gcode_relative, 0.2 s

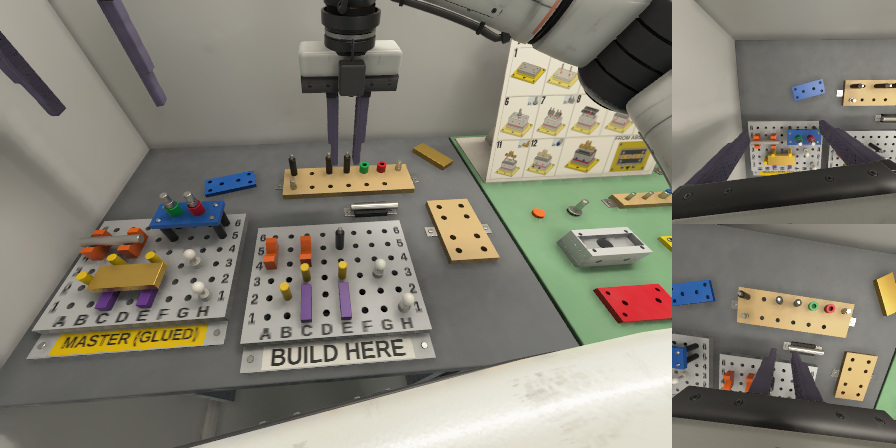R 505 -110 984, -1 1 -100, -14 -99 0, 27. L 570 234 1087, 0 0 -100, 0 -100 0, 128. Base. Head -12 51. Camera 144 -16 1253, 61 -13 -78, -21 -98 0

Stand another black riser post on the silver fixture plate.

T1 G91 G1 X44.2 Y-14.0 Z-6.2
